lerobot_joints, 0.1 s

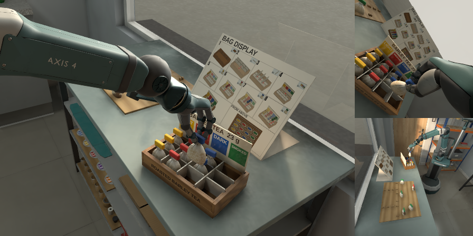R joints 59 5 110 22 -16, 337 -457 200, -8 -19 -98, 68 -73 9, 8, tips 15 36 124, 21 58 125, 4 60 125. Torso joints 473. Base. Camera -221 -357 642, 82 -7 -57, -5 -100 5
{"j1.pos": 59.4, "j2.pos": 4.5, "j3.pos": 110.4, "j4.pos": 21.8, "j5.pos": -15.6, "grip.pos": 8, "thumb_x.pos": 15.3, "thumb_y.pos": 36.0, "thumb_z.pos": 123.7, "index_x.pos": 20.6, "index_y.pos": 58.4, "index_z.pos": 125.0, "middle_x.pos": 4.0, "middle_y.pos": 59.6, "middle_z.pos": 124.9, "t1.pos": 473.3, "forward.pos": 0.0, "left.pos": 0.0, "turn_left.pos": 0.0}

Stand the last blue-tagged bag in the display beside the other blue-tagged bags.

{"j1.pos": 59.2, "j2.pos": 6.0, "j3.pos": 113.5, "j4.pos": 17.2, "j5.pos": -14.9, "grip.pos": 0, "thumb_x.pos": 15.4, "thumb_y.pos": 39.4, "thumb_z.pos": 122.8, "index_x.pos": 20.8, "index_y.pos": 55.3, "index_z.pos": 123.9, "middle_x.pos": 4.0, "middle_y.pos": 59.7, "middle_z.pos": 124.6, "t1.pos": 473.3, "forward.pos": 0.0, "left.pos": 0.0, "turn_left.pos": 0.0}
